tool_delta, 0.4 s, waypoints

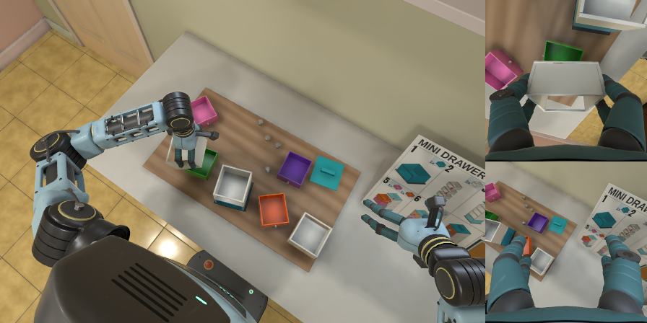R 335 665 142, 0 77 64, 100 0 0, 112, tips 19 -66 131, 19 66 131, -19 66 131, -19 -66 131. L -160 849 372, -3 100 0, -14 -1 -99, 90, tips 18 53 131, 19 -53 132, -19 -53 132, -19 52 133. Base. Camera 1855, 0 93 36, 100 0 0

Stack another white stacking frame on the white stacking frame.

R500500500t500500500i500500500m500500500r500500500 L535512474480492448485t500465498i500554491m500553491r500446491 B500500500
